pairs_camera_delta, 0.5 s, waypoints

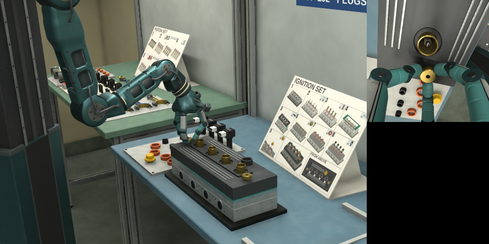R 18 51 1668, 5 95 32, -97 12 -19, 24, tips 0 -20 151, 17 10 151, -18 11 151. Base. Camera 715, -6 -94 -33

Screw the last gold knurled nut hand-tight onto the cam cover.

position x=+0 y=+0 z=+0 rotation rx=+2.4 ry=+30.8 rz=+10.3 grip=-19 thumb thumb_x=+0 thumb_y=+11 thumb_z=-4 index index_x=-14 index_y=-8 index_z=-7 middle middle_x=+15 middle_y=-9 middle_z=-7 | base forward=+0 left=+0 turn_left=+0.0
